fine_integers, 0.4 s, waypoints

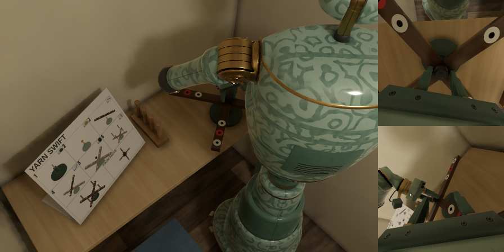R 319 45 166, 57 79 -23, 49 -55 -68, 62. L 334 219 115, 0 -1 -100, -47 88 -1, 41. Base. Camera -690 325 1261, 60 4 -80, 7 -100 0
31897,4541,16591,-19133,-1713,-9903,6162,33353,21882,11466,7617,-30465,202,4056,0,0,0

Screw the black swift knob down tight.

31900,4539,16590,-19132,-1712,-9904,6162,33376,21887,11432,7616,-30462,202,56,-1,-1,1
